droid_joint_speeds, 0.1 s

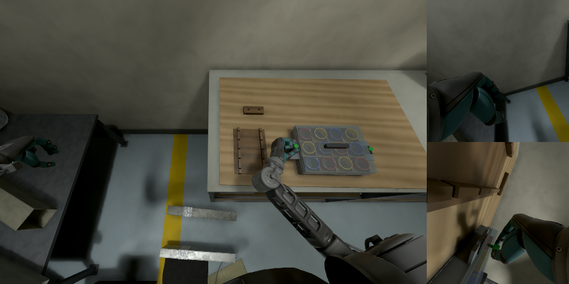R joints -27 20 -14 129 -66 -83 0, 337 -412 91, -10 -96 -25, 99 -10 -1, 4, tips 15 34 124, 16 60 125, 6 44 63, -10 42 56. L joints 66 81 -69 109 67 -56 32, 546 420 200, 0 0 -100, -100 1 0, 27, tips 15 -26 124, 23 -68 125, 6 -68 125, -10 -40 66. Torso joints 416. Base. Camera 216 -20 697, 38 -14 -91, -34 -94 0

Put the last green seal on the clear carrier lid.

[-0.01, 0.00, -0.01, 0.00, -0.01, -0.01, 0.00, 1.00, 0.000, 0.000, 0.000, 0.000, 0.000, 0.000, 0.000, 0.000, 0.000, 0.000, 0.000, 0.000, 0.00, 0.00, 0.00, 0.00, 0.00, 0.00, 0.00, 0.71, 0.000, 0.000, 0.000, 0.000, 0.000, 0.000, 0.000, 0.000, 0.000, 0.000, 0.000, 0.000, 0.000, 0.000, 0.000, 0.00]
